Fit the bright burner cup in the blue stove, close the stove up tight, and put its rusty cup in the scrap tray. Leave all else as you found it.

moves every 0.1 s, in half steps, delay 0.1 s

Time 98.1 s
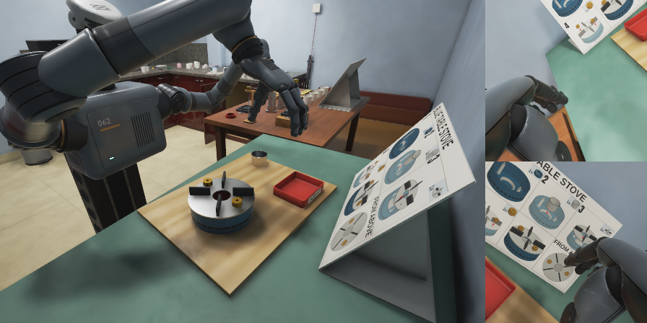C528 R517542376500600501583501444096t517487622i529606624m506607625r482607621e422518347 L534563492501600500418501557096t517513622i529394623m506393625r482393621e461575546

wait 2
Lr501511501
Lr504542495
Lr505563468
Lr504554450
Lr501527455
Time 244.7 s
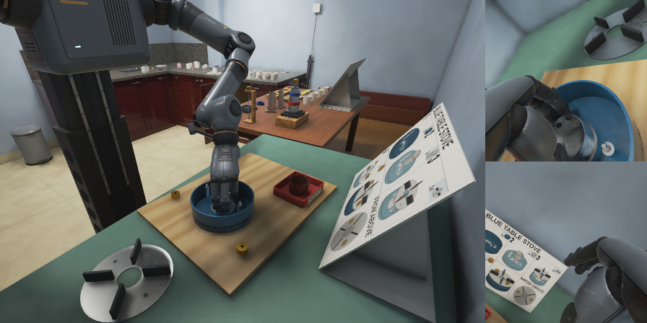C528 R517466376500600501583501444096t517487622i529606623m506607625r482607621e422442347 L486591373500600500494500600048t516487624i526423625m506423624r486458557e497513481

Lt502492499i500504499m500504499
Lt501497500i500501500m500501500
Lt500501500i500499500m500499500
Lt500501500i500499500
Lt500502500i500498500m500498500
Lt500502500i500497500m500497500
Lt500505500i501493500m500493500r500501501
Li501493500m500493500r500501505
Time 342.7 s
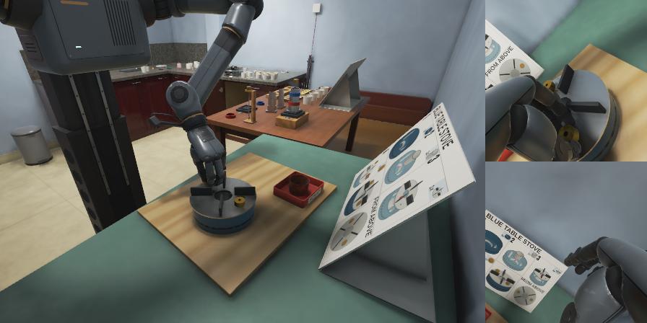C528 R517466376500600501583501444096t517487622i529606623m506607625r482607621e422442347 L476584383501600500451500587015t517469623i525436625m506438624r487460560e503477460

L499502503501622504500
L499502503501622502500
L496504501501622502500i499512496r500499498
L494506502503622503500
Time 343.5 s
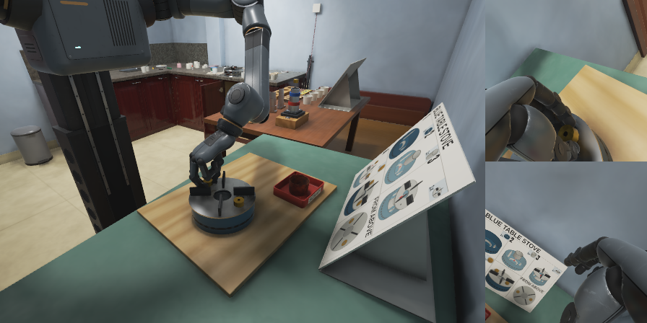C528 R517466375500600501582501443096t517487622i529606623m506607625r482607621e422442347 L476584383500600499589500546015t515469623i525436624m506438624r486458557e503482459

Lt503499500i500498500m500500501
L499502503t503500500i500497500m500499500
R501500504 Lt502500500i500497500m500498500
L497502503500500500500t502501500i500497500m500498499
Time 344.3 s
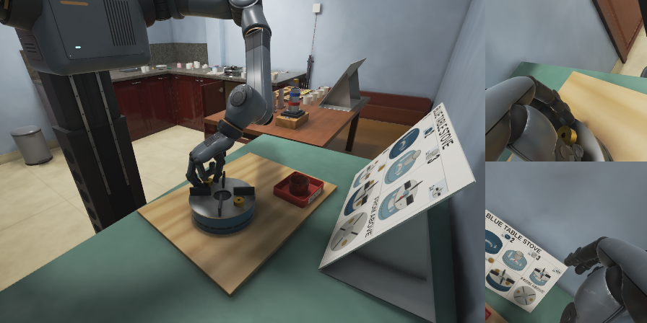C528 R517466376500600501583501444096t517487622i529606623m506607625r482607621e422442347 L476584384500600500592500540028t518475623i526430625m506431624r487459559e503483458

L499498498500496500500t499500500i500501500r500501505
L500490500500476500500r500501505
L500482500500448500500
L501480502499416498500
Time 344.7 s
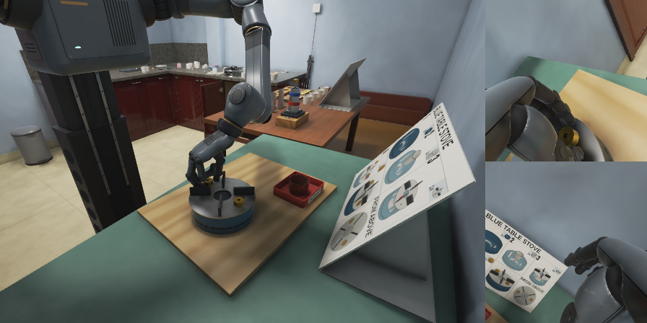C528 R517466375500600501583501444096t517487622i529606623m506607625r482607621e422442347 L476582383500600500582500557028t517476623i526431625m506431624r487460566e504480462

L499482503499394498500
R498500501 L498488501498382501500
L499494496498380501500
L501498496497380499500
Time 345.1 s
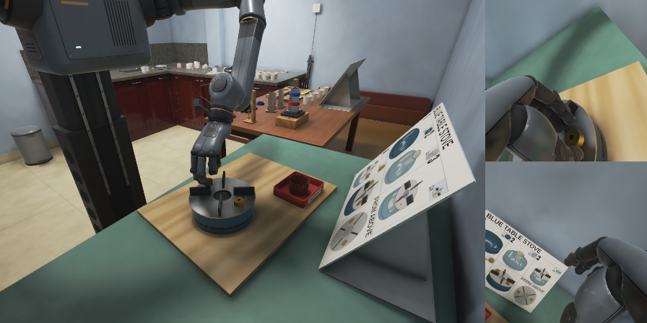C528 R517466376500600501583501444096t517487622i529606623m506607625r482607621e422442347 L476580383499600500525500597028t517476623i526431625m506431624r487460566e505473467

L501500497499378498500e494504466
L501500502501380497500
L499502504501380497500
L500502500501380497500e480558437
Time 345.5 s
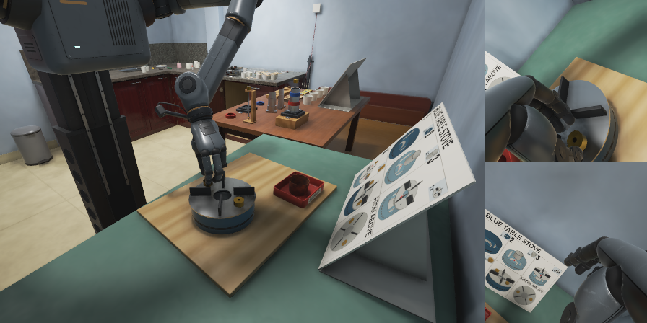C528 R517466375500600501583501444096t517487622i529606623m506607625r482607621e422442347 L476579383499600499440500580028t517476623i526431625m506431624r487460566e503472460

L499502498501380497500e474558435
L499500496501378497500
L497500497501384497500e467566448
L497498499502404499500
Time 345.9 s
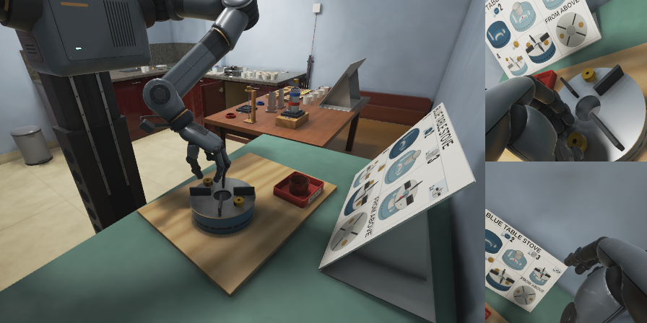C528 R517466375500600501583501444096t517487622i529606623m506607625r482607621e422442347 L477580383500600499400500493028t517476623i526431625m506431624r487460566e497488446

L496500499502430499500
L498502501502462499500
hold
hold
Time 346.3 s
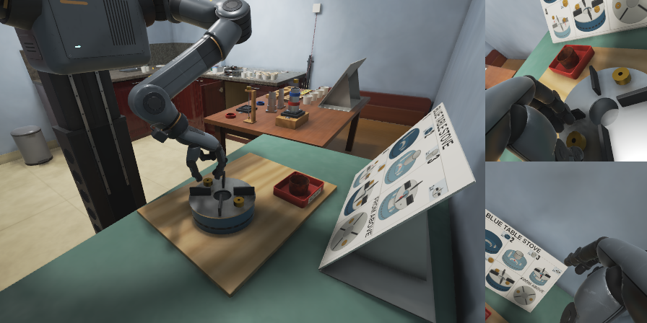C528 R517466376500600501583501444096t517487622i529606623m506607625r482607621e422442347 L477580383500600500408500462028t517476623i526431625m506431624r487460566e494494443

hold
L497512497
L497524497t500498500i500503500m500502500
L497524499t500495500i499506500m500505500
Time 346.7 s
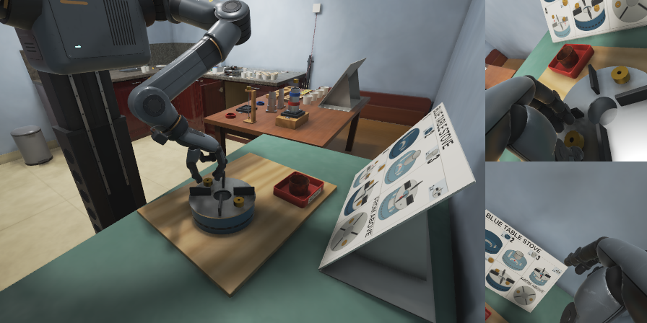C528 R517466376500600501583501444096t517487622i529606623m506607625r482607621e422442347 L476581382500600500408500462028t517476623i526431625m506431624r487460566e494494443

L497514499e495502493
L500508500t500496500i499506500m500505500
L500502500t500496500i500501500m500505500
Lt500498499i500502499m500501499
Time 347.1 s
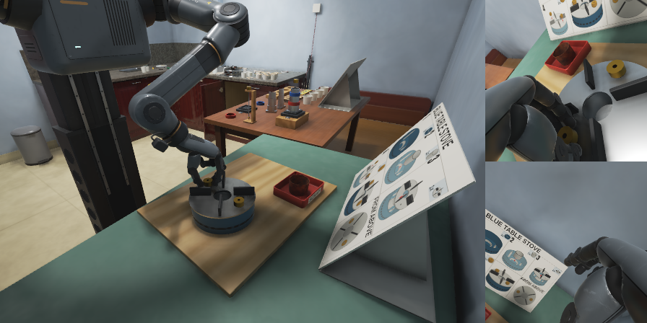C528 R517466376500600501583501444096t517487622i529606623m506607625r482607621e422442347 L476584382500600500408500462019t517472624i525436625m506436625r487460566e493496441

L498500501500504500500t501490497i500505498m500503498r500500498
L498500501500524500500t502484495i499509497m500506497r500500497
L500500500500550500500t501487497i499507498m500505498
L501500502500582500500i499508498m500506498r500500497e526452525
L501500502500606500500t500488497r500500497
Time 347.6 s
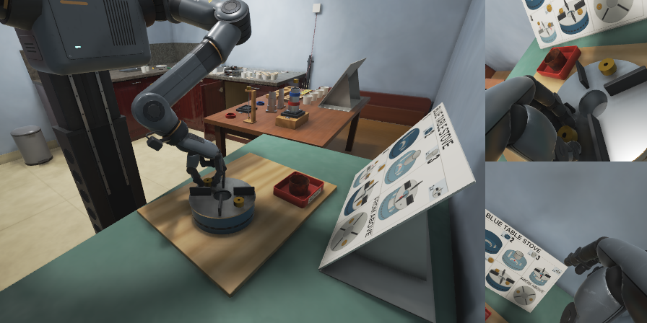C528 R517466376500600501583501444096t517487622i529606623m506607625r482607621e422442347 L476584382500600500401500487015t518469623i525437625m506437624r487460564e496490444

L502502499501620502500t499487496i499511497m500505498e534430547
L502502499501624504500t499485495i499513496m500505497r500500497
L502504499502622506500t498485495
L500504500502624506500r500499497
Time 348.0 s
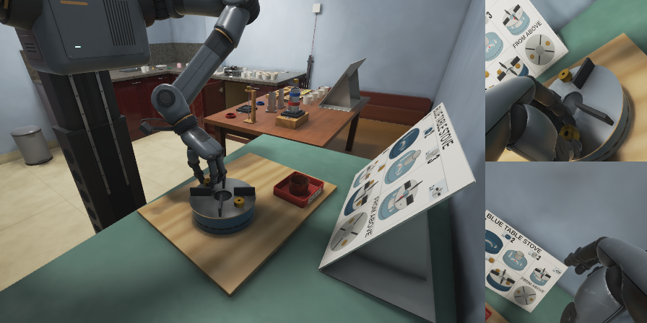C528 R517466376500600501583500444096t517487622i529606623m506607625r482607621e422442347 L476584383502600500418502558014t519468623i525436625m506439624r487460561e500480451

L499502503501622504500
L499502504501622502500
L499502503501622502500t503484495i499510497r500499498
L497504503501624504500
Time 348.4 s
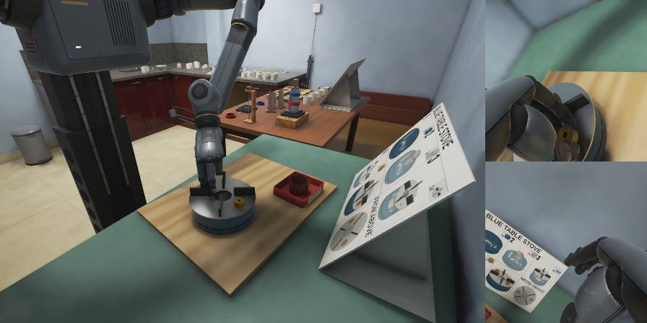C528 R517466376500600501583501444096t517487622i529606623m506607625r482607621e422442347 L476584383501600499505501600014t517468623i525436625m506439624r487459558e505475466

L497506503503622503500t499485495i499513496r500499499
L497506503505620502500e491534463
L496504501506600500500
L498502501504572501500t500489497i499510497m500506498
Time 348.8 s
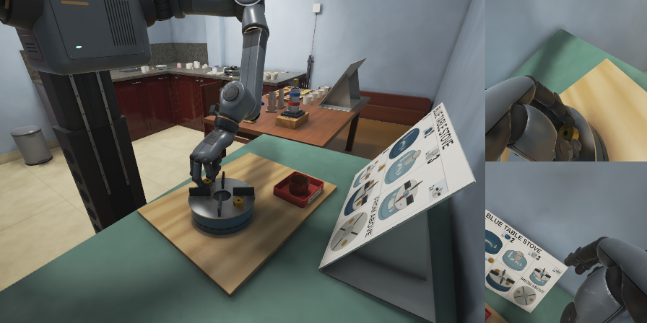C528 R517466375500600501583501444096t517487622i529606623m506607625r482607621e422442347 L476584383500600498579501561014t516468623i525436625m506437624r487458557e504482462

L498502501503538501500t502495499i500502500m500502500
L499502503502514499500t502499500i500498501m500499501
Lt502499499i500497500m500498500
Lt502500500i500497500m500498500
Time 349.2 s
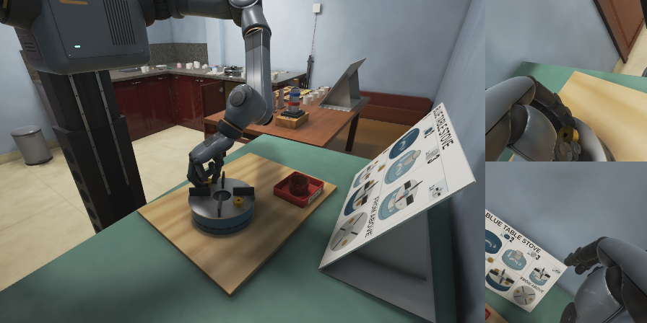C528 R517466375500600501582501443096t517487622i529606623m506607625r482607621e422442347 L476584383500600499592500540017t517470623i525435626m506436624r487458557e503483458

Lt501501500i500497500m500498500
L498500501t501504500i501494500m500496500r500501501
Lt500505500i500496499m500495500r500501505
Lt500505500i500498499r500502506
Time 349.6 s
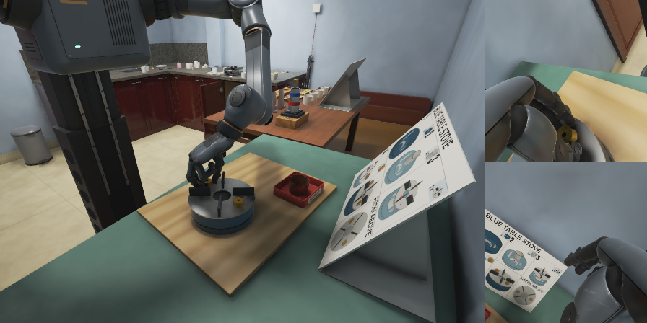C528 R517466375500600501583501444096t517487622i529606623m506607625r482607621e422442347 L476584383500600500592500540022t518471623i525432625m506433624r487458557e503483458

Lt499503500m500499500r500501507
L499498498500496500500i500501500r500501505
L500492500500474500500r500500504
L500484500500448500500
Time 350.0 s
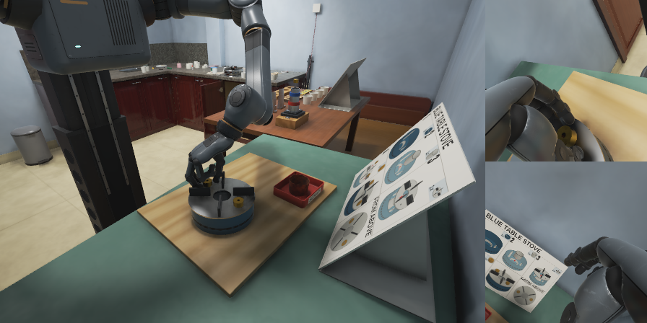C528 R517466376500600501583501444096t517487622i529606623m506607625r482607621e422442347 L476584383500600500590500543029t517476623i526430625m506430624r487460565e503482459

L501480502500418500500
L499480503497394499500
L498486501497382499500
L497494497498380501500
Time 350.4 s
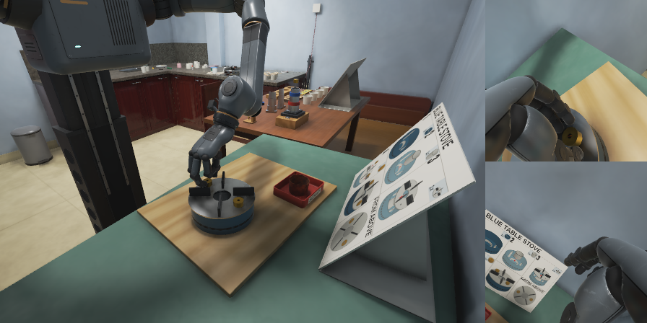C528 R517466376500600501583501444096t517487622i529606623m506607625r482607621e422442347 L476580383500600500546500589028t517476623i526431625m506431624r487460566e505472466

L498498494498378501500
L501500497499378498500e494514470
L501502502501378497500
L500504506501380497500
